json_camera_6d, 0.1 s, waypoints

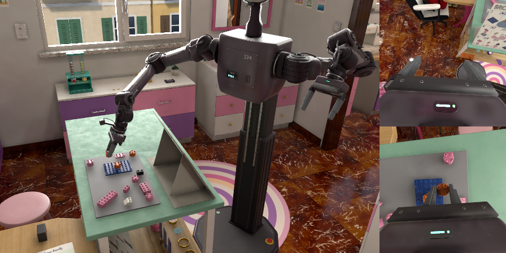R -396 128 1696, -41 87 27, -36 -43 83, 30. L 449 -54 1219, -46 89 5, -50 -31 81, 110. Base. Camera 961, 2 -89 -45
{"right": {"position": [-0.396, 0.128, 1.696], "rotation": [-0.836, -0.244, -0.492, -0.362, -0.429, 0.828], "gripper": 0.030}, "left": {"position": [0.449, -0.054, 1.219], "rotation": [-0.736, -0.345, -0.583, -0.499, -0.306, 0.811], "gripper": 0.110}, "base": [0.000, 0.000, 0.000]}

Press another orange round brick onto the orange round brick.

{"right": {"position": [-0.367, 0.135, 1.673], "rotation": [-0.874, -0.303, -0.380, -0.221, -0.448, 0.866], "gripper": 0.020}, "left": {"position": [0.449, -0.054, 1.220], "rotation": [-0.742, -0.349, -0.573, -0.489, -0.304, 0.818], "gripper": 0.110}, "base": [0.000, 0.000, -0.001]}
